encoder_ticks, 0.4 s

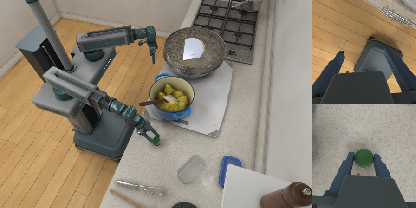R joints 10 38 38 4 -55 -8, 656 -261 964, 58 -4 -82, -6 -100 0, 38. L joints 31 6 2 0 -90 0, 403 377 920, 0 0 -100, 51 -86 0, 80. Torso joints 669. Camera 860 -708 2044, -22 52 -83, 94 33 -4
2161,38,38,2098,1424,1961,38,2396,6,2,2049,1024,2048,80,669

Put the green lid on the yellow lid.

2158,43,43,2085,1388,1978,56,2396,6,2,2049,1024,2048,80,669
